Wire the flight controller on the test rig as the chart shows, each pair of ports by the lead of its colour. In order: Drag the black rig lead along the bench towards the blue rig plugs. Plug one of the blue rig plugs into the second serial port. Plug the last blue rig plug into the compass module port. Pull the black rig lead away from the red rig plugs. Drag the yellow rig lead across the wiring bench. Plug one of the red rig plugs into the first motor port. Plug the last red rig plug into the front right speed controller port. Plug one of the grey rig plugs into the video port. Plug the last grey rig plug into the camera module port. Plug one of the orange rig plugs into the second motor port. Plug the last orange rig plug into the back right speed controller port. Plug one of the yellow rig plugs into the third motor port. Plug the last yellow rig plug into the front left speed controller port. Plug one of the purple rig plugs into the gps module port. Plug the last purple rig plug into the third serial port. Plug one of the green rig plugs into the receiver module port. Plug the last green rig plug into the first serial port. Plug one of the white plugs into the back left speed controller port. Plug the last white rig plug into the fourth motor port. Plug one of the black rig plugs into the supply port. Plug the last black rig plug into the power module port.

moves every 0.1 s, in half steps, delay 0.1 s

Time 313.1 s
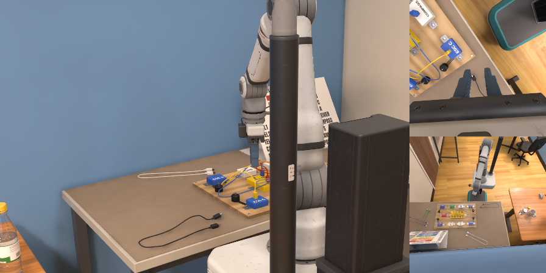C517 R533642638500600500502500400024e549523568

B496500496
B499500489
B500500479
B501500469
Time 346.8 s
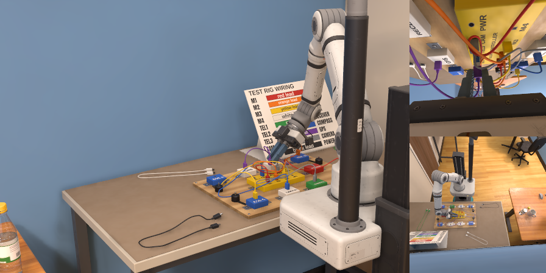C517 R553668716437567461552499415014e595547691

hold
R498520500
R498538502498500500500
R498538502
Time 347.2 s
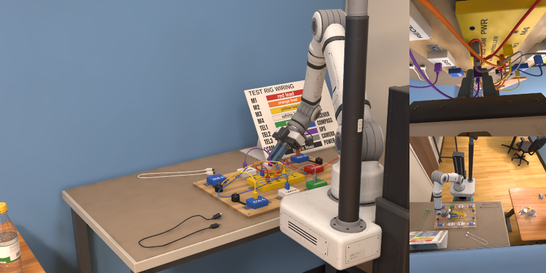C517 R552670716437568461552500415014e595548692

R500524502
R500518500
R500520502
R500524502
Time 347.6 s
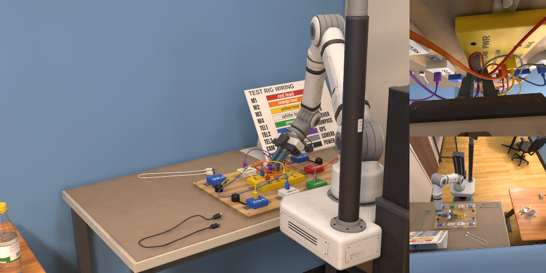C517 R552675716437567461552499415014e595552696

R500530502
R500528502
hold
R500510500
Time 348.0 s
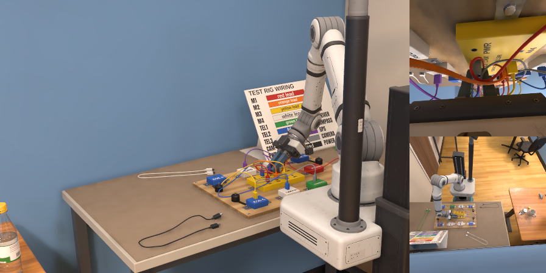C517 R552676716436566460552500415014e595554698

R500500500
R500498500
hold
hold
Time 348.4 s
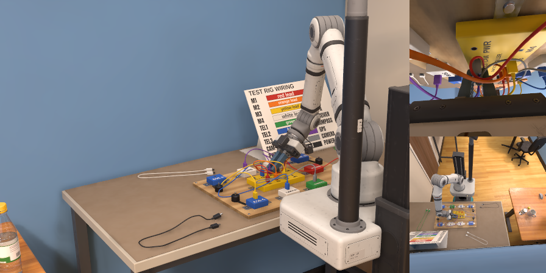C517 R552676716437568461552499415014e594553697

R500498500500500500510
hold
hold
hold
hold
